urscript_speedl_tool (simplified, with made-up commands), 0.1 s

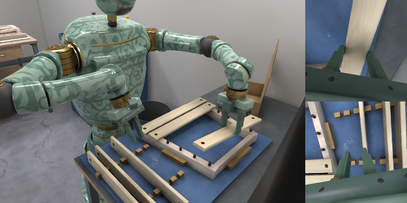R -42 462 578, 36 91 -19, -66 11 -74, 24. L 294 465 644, 3 99 -11, 59 -10 -80, 49. Base. Camera 605, 1 49 87, 100 -2 0

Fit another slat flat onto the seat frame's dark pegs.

right: speedl(in_tool([-0.046, 0.033, 0.033, -0.36, 0.10, 0.11]), a=5)
right: rq_move(200)
left: speedl(in_tool([0.040, 0.042, 0.015, 0.29, 0.13, -0.30]), a=5)
left: rq_move(167)
set_base([0.000, 0.000, 0.00])
